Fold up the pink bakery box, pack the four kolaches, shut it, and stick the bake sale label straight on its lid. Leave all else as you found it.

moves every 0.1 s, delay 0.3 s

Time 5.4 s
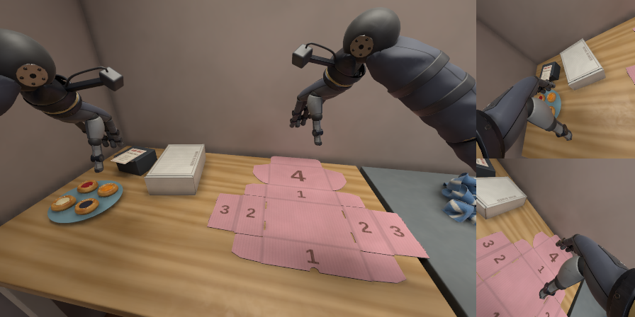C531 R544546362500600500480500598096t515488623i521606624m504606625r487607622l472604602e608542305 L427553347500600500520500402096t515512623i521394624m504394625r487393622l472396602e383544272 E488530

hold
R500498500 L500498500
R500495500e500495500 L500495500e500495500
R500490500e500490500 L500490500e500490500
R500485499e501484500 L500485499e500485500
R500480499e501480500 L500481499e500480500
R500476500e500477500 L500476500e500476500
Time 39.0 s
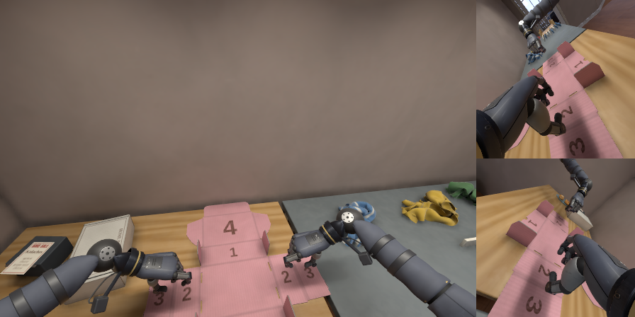C531 R552653339480598496403480485026t516519606i516575607m507544575r490540566l479539560e614610276 L454653324520598503403520484025t516481607i516425607m506456575r490460566l479461560e381600255 E488530

R521528508 L477528501
R508527503 L492527500
R501520500 L499520500
R500511500 L500511500
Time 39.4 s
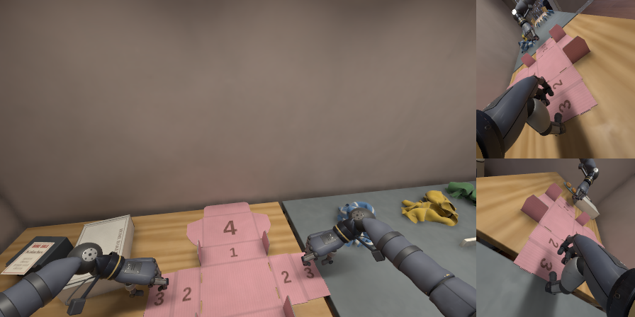C531 R568661345488599498402488485026t516519606i516575607m507544575r490540566l479539560e614608278 L437661325511599502402511484025t516481607i516425607m506456575r490460566l479461560e379598252 E488530

R500504500 L500504500
R500501500 L500502499
hold
hold
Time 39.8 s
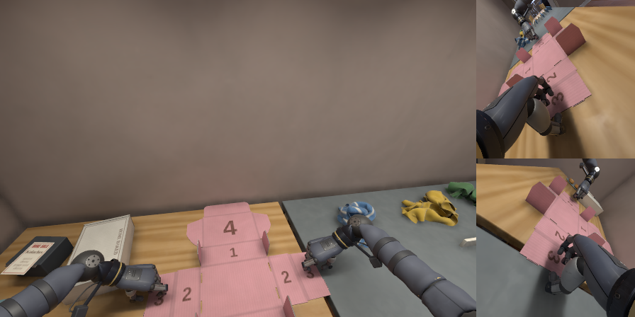C531 R570670346489599498402489485026t516519606i516575607m507544575r490540566l479539560e611610279 L434670325511599502402511484025t516481607i516425607m506456575r490460566l479461560e381602253 E488530

R499506499500500499500 L500506500500500501500
R498512499500500498500 L501512500
R496511499 L504510500499501501500
R494504499 L506504501
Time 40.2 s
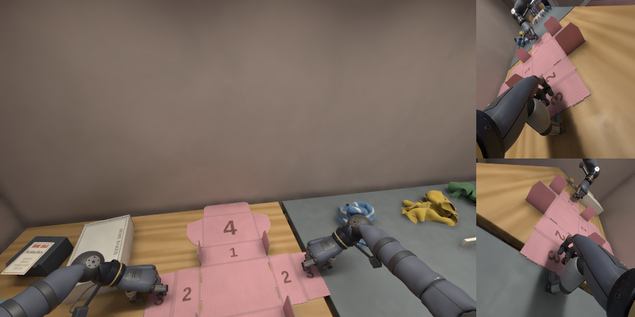C531 R570671346490599498402489485026t516519606i516575607m507544575r490540566l479539560e611610279 L434671325510599502402510484025t516481607i516425607m506456575r490460566l479461560e381602253 E488530

R491502498 L509502502500500500500t500501500
R489501498 L511501502
R492498499500499501500 L508498501
R494494499500499502500 L506494500500500498500
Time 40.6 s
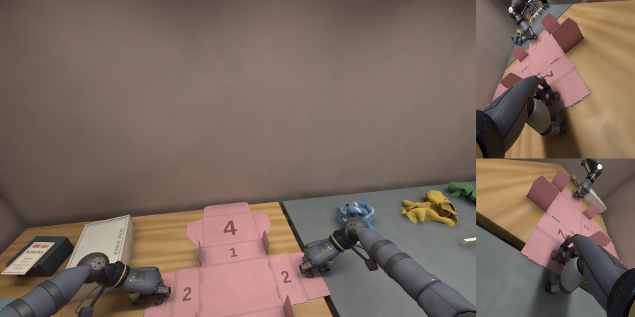C530 R568674346491600499402491485026t516519606i516575607m507544575r490540566l479539560e610612280 L436674325509600501402509485025t516481606i516425607m506456575r490460566l479461560e383603254 E488530

R494490499500500503500 L505490500t500497499
R494488498499500503500t499504498 L506487501501500497500
R493487497t499505498 L508485501t499495498
R492486498t499506497 L510485501t499494497
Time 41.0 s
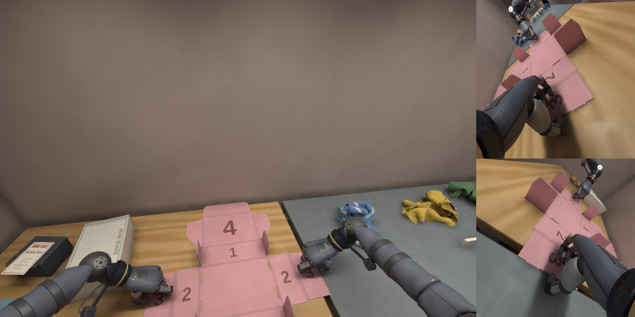C531 R567672345491600499402491484029t517516608i516575607m507544575r490540566l479539560e610612279 L437672325509600501402509484029t517485608i516425607m506456575r490460566l479461560e383603254 E488530

R489485498 L512485501t499493497e498493505
R487485498500500500500t499507496 L514485501499501500500t499492496
R485488498501499495500e504494503 L517486502498501505500t499492496
R482492497502499488500t499507496 L520490502498501511500t498492496
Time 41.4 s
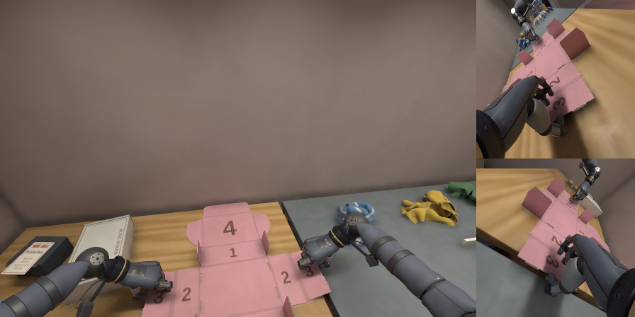C530 R566666345489599498402489485029t517515608i516575607m507544575r490540566l479539560e611610279 L438666326511599502402511484030t517485608i516425607m506456575r490460566l479461560e382602254 E488530

R481495497502500484500 L522494502497501515500
R480498497502500483500 L522497503496501517500t498494497
R481501497501499484500 L521500503496500517500t499495498
R482502497501499485500t499502499 L519502503497500516500
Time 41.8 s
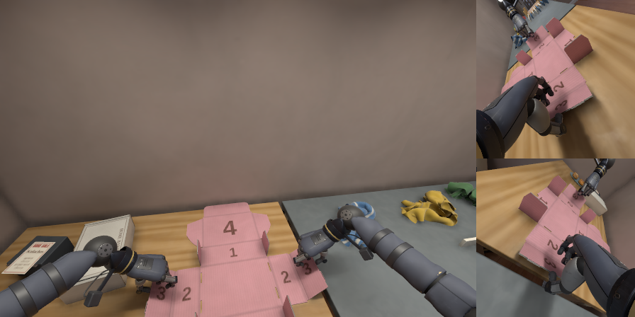C530 R562660346503600501401503485025t517519606i516575607m507544575r490540566l479539560e614607281 L442660327498600500401498484026t517481606i516425607m506456575r490460566l479461560e381597259 E488530

R483503498501500487500t499501500 L517504503497500514500t499498499
R486504498501500490500t499500500 L513504503498500510500t499500500
R495501499499500501500t499499501 L503502501499501499500
R506498501497500512500t498499501 L493498499501501487500t500502501
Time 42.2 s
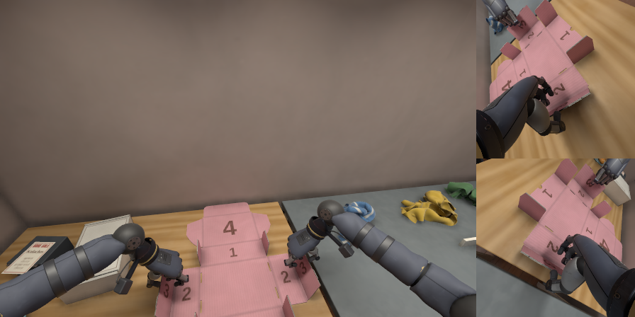C530 R556657345526596505405527485023t517522604i516575607m507544575r490540566l479539560e611606285 L448657328474596496405473485022t516477604i516425607m506456575r490460566l479461560e386593269 E488530

R515495503496500518500t499499501 L485495498503500482500t500502501
R518492503497500519500t499499501 L481492497503500481500t500503502
R518491502497500519500t501498501 L481492496503500481500
R517493502497500519500 L484493497503500481500t500502501
